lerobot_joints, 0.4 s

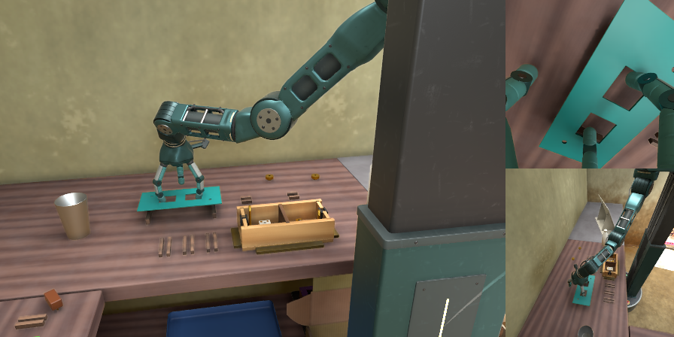R joints -63 38 54 -36 -74 -113, 380 446 52, 0 0 -100, -100 -1 0, 105, tips 0 -73 153, 48 28 155, -48 27 156. Torso joints 761. Base. Camera -621 358 534, 91 -11 -39, -13 -99 -3
{"j1.pos": -62.8, "j2.pos": 37.9, "j3.pos": 54.3, "j4.pos": -36.3, "j5.pos": -74.2, "j6.pos": -113.4, "grip.pos": 71, "thumb_x.pos": 0.0, "thumb_y.pos": -73.0, "thumb_z.pos": 152.7, "index_x.pos": 47.8, "index_y.pos": 27.6, "index_z.pos": 155.4, "middle_x.pos": -47.5, "middle_y.pos": 27.4, "middle_z.pos": 155.8, "t1.pos": 761.3, "forward.pos": 0.0, "left.pos": 0.0, "turn_left.pos": 0.0}

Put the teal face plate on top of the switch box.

{"j1.pos": -62.8, "j2.pos": 37.7, "j3.pos": 57.4, "j4.pos": -35.8, "j5.pos": -76.6, "j6.pos": -115.4, "grip.pos": 100, "thumb_x.pos": 0.0, "thumb_y.pos": -73.2, "thumb_z.pos": 152.7, "index_x.pos": 98.8, "index_y.pos": 57.6, "index_z.pos": 131.6, "middle_x.pos": -99.4, "middle_y.pos": 57.4, "middle_z.pos": 131.8, "t1.pos": 761.4, "forward.pos": 0.1, "left.pos": 0.0, "turn_left.pos": 0.0}
